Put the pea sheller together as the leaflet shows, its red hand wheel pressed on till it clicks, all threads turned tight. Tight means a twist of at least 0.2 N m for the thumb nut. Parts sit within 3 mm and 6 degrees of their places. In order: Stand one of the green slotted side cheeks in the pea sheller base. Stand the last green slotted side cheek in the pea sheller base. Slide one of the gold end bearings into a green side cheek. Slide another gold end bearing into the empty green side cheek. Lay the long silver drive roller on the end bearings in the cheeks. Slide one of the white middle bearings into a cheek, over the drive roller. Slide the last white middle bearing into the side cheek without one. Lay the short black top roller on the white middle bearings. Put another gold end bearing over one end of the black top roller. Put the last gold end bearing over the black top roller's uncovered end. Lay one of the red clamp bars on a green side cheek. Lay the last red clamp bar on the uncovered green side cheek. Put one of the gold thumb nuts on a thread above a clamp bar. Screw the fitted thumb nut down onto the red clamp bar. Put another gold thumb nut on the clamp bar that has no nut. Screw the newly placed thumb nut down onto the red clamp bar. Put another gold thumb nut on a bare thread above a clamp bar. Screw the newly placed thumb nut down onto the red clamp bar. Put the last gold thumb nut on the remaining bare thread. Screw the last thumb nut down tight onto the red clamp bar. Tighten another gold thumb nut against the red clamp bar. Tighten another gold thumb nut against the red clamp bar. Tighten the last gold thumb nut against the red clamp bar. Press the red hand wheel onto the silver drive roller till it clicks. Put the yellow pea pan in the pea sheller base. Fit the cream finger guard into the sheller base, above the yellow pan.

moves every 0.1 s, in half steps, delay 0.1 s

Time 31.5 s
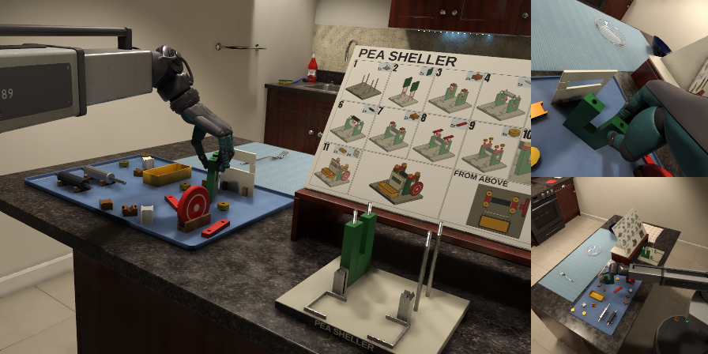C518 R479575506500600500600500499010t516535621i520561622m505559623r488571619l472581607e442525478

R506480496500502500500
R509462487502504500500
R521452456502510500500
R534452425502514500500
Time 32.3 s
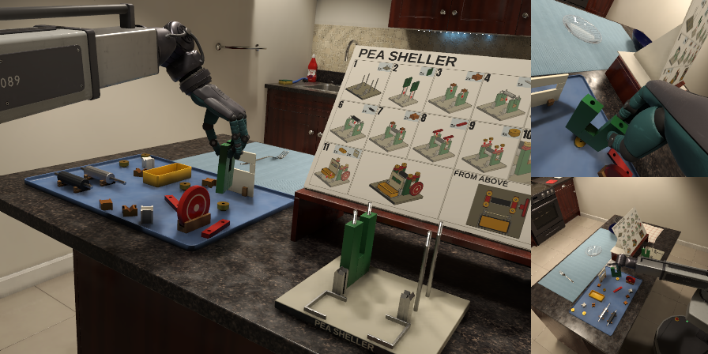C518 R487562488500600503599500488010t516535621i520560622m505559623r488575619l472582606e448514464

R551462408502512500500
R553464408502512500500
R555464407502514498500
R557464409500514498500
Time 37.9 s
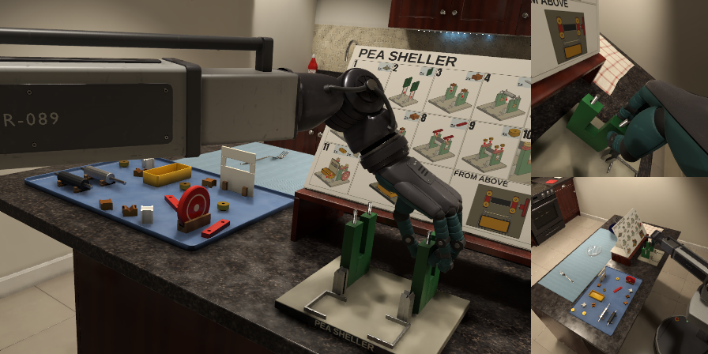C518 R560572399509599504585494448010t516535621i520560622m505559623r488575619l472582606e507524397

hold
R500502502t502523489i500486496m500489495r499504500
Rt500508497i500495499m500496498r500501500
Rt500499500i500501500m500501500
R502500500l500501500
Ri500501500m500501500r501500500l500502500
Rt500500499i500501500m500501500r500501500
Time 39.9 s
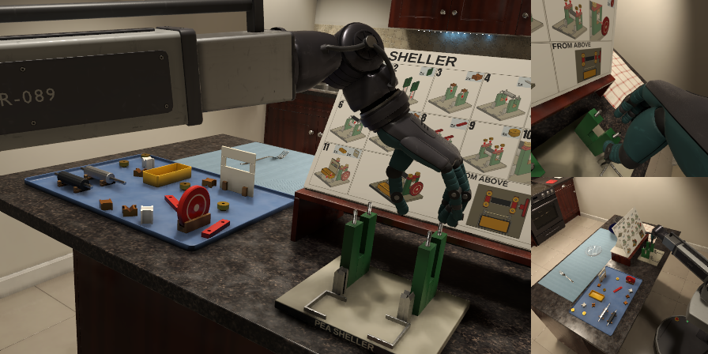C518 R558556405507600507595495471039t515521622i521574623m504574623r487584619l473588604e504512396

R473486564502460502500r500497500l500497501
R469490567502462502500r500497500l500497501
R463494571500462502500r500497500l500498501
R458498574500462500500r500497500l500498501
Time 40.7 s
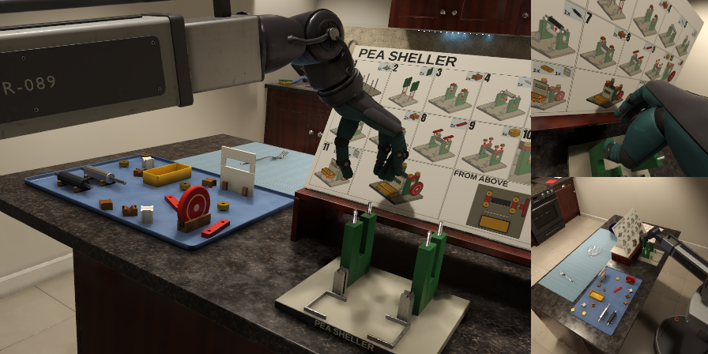C518 R542553433502600509596496526038t515521622i521574623m504574623r488577620l473583606e494509405

R429510574502462502500l500497501
R424512574500460502500
R419516572500460502500l500497501
R415516569500462502500
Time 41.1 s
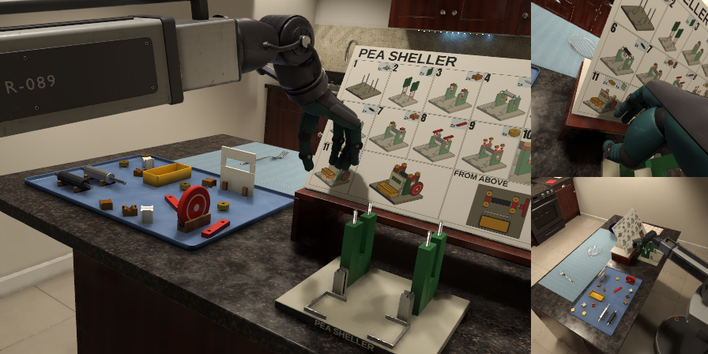C518 R527554449499600509586496551038t515521622i521574623m504574623r488575620l473580607e486510412

R411518563500462504500l500497500
R408518559500462504500l500498500
R406520555502462502500
R404522554502462502500l500499500
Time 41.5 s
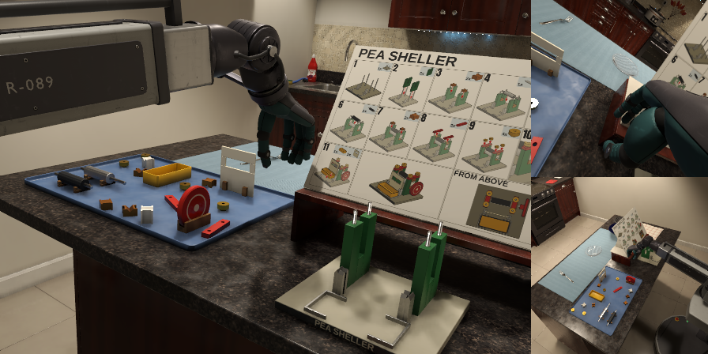C518 R508558462496600508568497573038t515521622i521574623m504574623r488575620l473576607e476513419

R401524548500462504500l500498500
R401524544498462504500
R401524538500462502500
R398526534500460502500
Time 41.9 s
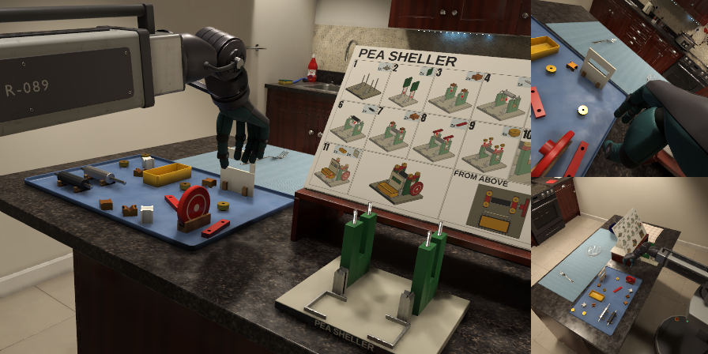C518 R488562473493600506546498589038t515521622i521574623m504574623r488575620l473574607e465516424

R402530528500462504500
R403532522498462504500
R407532515498462502500
R409534511500460502500
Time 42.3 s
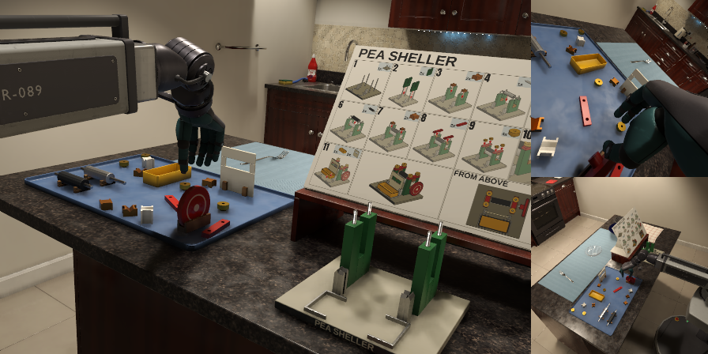C518 R467568479491600504520498598038t515521622i521574623m504574623r488575620l473574607e455521428

R416536508500460502500
R424540504498462502500
R432544501498462502500
R444544498498462502500
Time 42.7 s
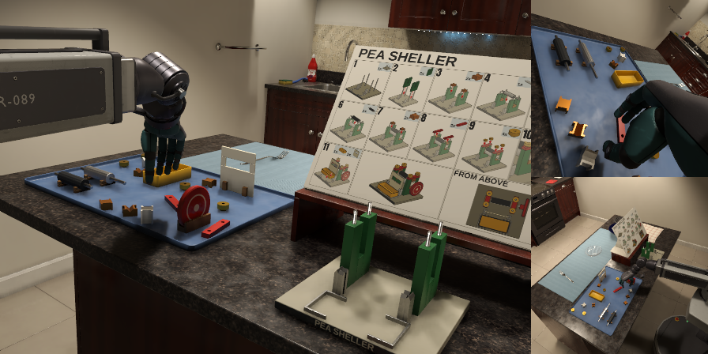C518 R448575481491600500492499600038t515521622i521574623m504574623r488575620l473574607e447526431

R464542497498468502500
R480536498498476502500
R494520498500486502500
hold
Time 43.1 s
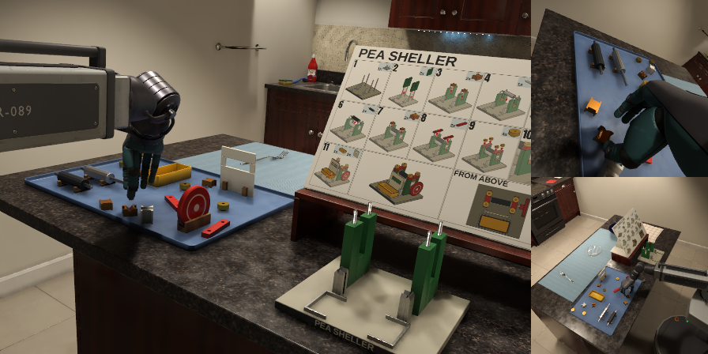C518 R440584480491600497469500595038t515521622i521574623m504574623r488575620l473574607e445533434

R502500498
hold
hold
hold
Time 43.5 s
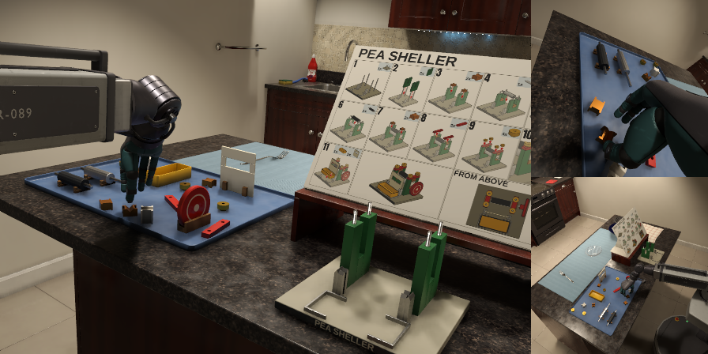C518 R439584480490600497467499594038t515521622i521574623m504574623r488575620l473574607e445534434

R504500500
R504500498
R504500498
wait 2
R502512502498500500500
R502524502
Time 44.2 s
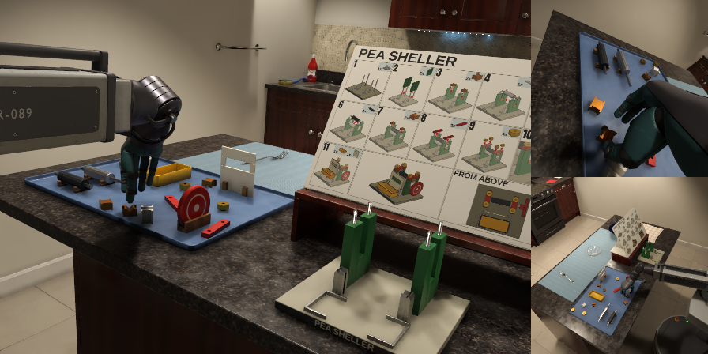C518 R439584480490599497467499594038t515521622i521574623m504574623r488575620l473574607e445534434

R502532502498500502500
R502532502
R502528502
R502522500
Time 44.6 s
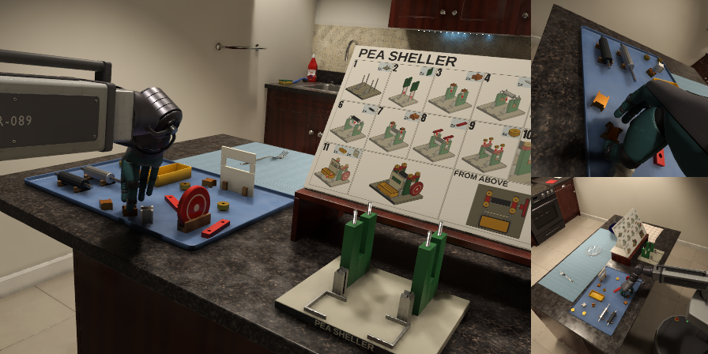C518 R439590480490599496467500594038t515521622i521574623m504574623r488575620l473574607e445538436

R502514498
hold
hold
R502502500t500502500i500499500r500498500l500494501
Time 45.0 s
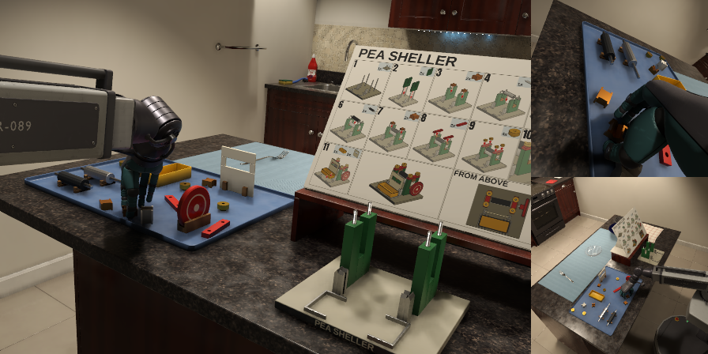C518 R439593480490599496467500594038t515521622i521574623m504574622r488575620l473574607e445541435

Rt500505500i500496501m500496501r500495500l500490501
Rr500495500l500492500
Rt500505500i500495500r500495500l500499500
Rt500505500i500493499m500494500r500495500l500501500
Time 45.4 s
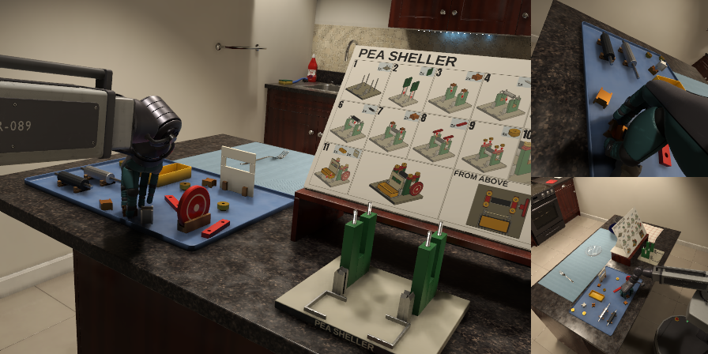C518 R439593481490599497467500594032t515525622i521571624m504573623r488570620l473565608e445541435

Rt500505500i500491499r500495500l500498500
Rt500502499m500494499r500495500l500493500
Rt500499499i500495499m501493499r500495500l500491500
Ri500501500r500495500l500493499
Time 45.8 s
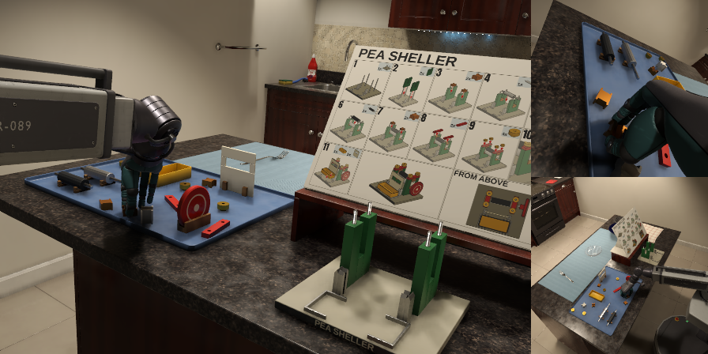C518 R439593481490599497467499594025t515528622i521564623m503572624r488564620l472562608e445541435

Rr500495500l500493499
Rm500493499r500495500
Rr500495500l500498500
Rm500493499r500495500l500499500
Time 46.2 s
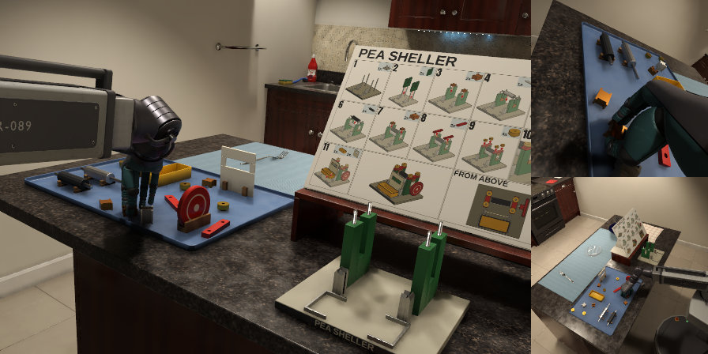C518 R439593481490599497467499594026t515527622i521565623m504572624r488557620l472554607e445541435

Rm500492499r500495500
hold
hold
Rm500491498
hold
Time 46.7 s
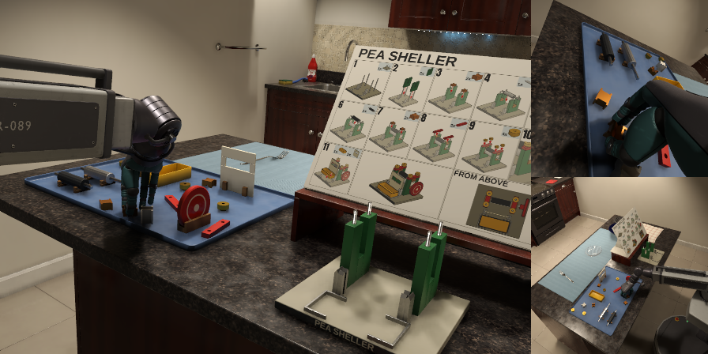C518 R439593481490599497467499594026t515527622i521565623m504571624r488552620l472554607e445541435

hold
Rm500492499
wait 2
Rm501492499
Rm501491499
hold
Rm500490498
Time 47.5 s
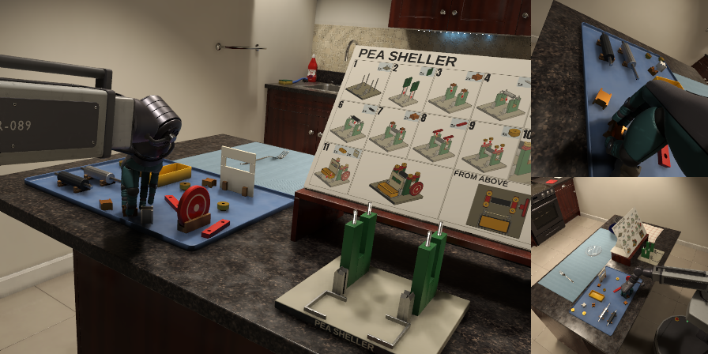C518 R439593481490599497467499594024t515527622i521565623m504567625r488552620l472554607e445540435

Rm500490498
Rm500490498
Rm500489498
Rm500489497
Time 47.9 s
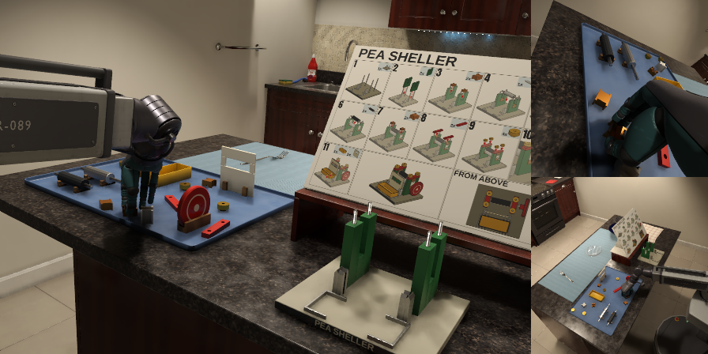C518 R439593481490599497467499594023t515527622i521565623m504565625r488552620l472554607e445540435

Rm500488497
Rm501488497
Rt501511498i500495499m501491497r500503500l501503501
Rt502522493i500489497m501488494
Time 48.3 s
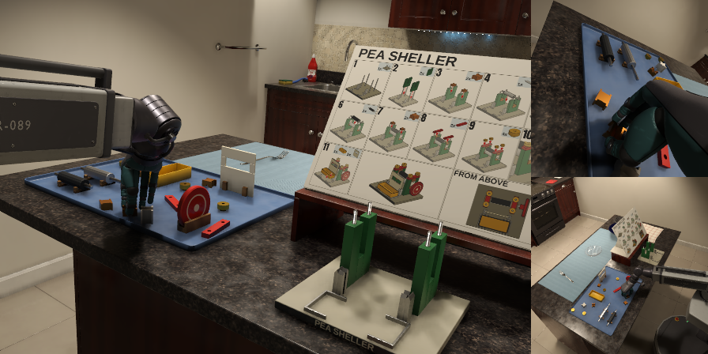C518 R439593481490599497467499594022t515527622i521565623m504562626r488552620l472554607e445540436

Rt503529489i500485496m501485493
Rt502526489m501484493
Rt502526489i499484495m501483493
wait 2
Rr500505500l501505500
Ri499484496m500488496r501505500l500507501
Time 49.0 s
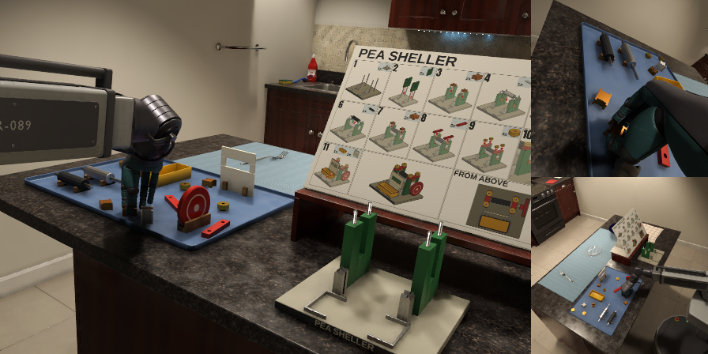C518 R439593481490599497467500594017t516531621i521563623m504562625r488555620l473557607e445540436

Rr501505500l500508501
Rr501505500l501508500
Rr500505500l501508500
Ri500487496r500505499l501508500
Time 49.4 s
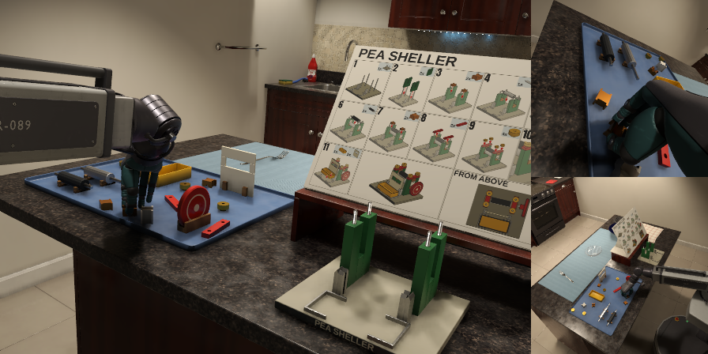C518 R439593481490599497467500594017t515531621i520563623m503563625r489562620l474567608e445540436

Rt503525490m501491497r500506500l500507499
Rr500507500l499507499
hold
hold
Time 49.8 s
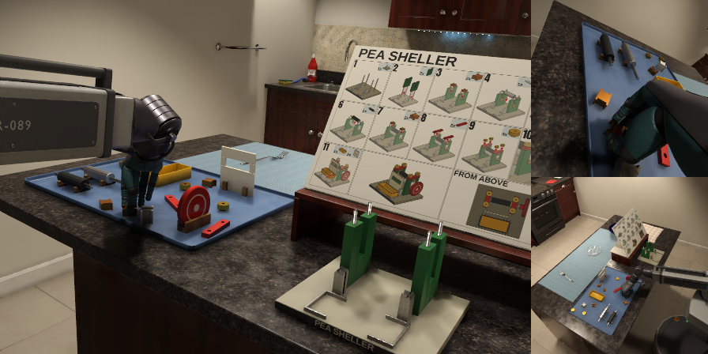C518 R439593481490599497467500594017t515532621i521564623m504563625r488569619l474576607e445540435

R504486498496506500500
R508460497496512500500
R517434493494522502500r499508500l499505499
R529422488492532503500t503519492m500491497
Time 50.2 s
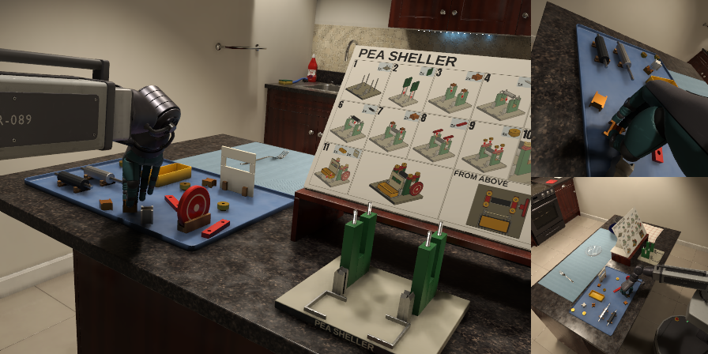C518 R440587480489599496473501596010t515537620i521561622m504562625r488571619l473577607e445537435

R541424483490538503500r499508500
R549436480490540503500t503519491
R554448478490538505500m501492497
R558454475490538505500t502516493i500491497
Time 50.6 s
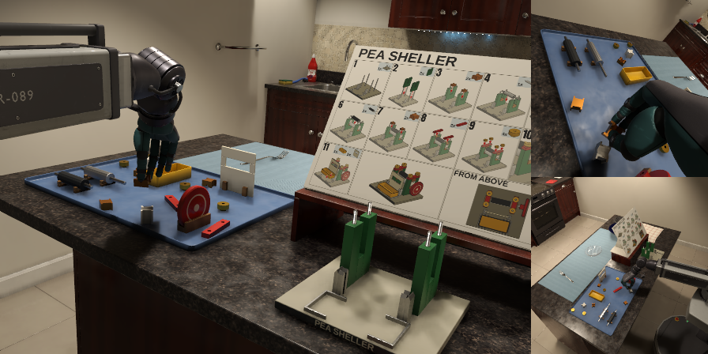C518 R448573476486599492500508600009t515537621i521560622m503561625r487580619l472582606e446524431

R562460473488538503500
R564464471488538503500
R568468471490540503500
R570472469490540503500
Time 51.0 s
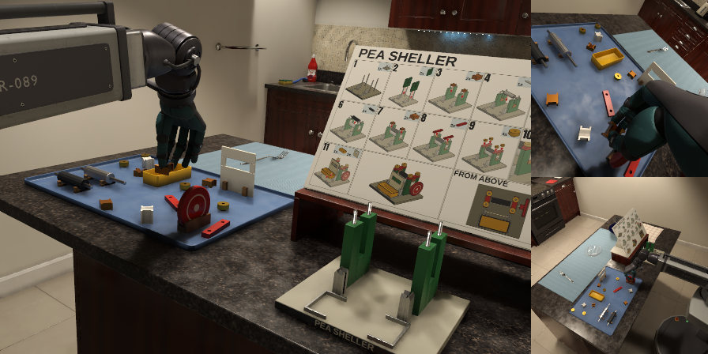C518 R460564471480597490526515595009t515536621i521559621m504561625r487581619l472582606e452516428

R572476466490540503500
R571478464490538503500
R573480462492538503500
R573482460492540503500
